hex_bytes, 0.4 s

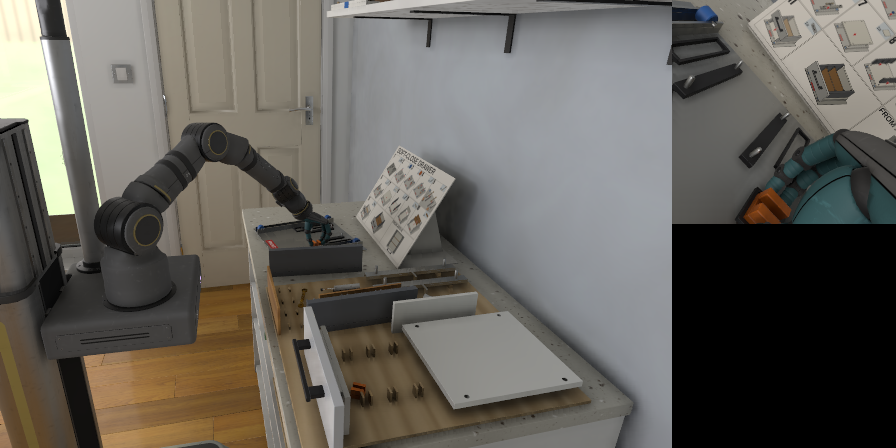R -47 603 1352, 1 100 0, 90 -1 43, 22, tips 13 20 104, 20 54 105, 5 54 105. Base. Camera 627, 1 37 93, 100 -2 0

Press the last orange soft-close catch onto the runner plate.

8088037F0800800800A597FF8018007FF82A8007FF840800800800800
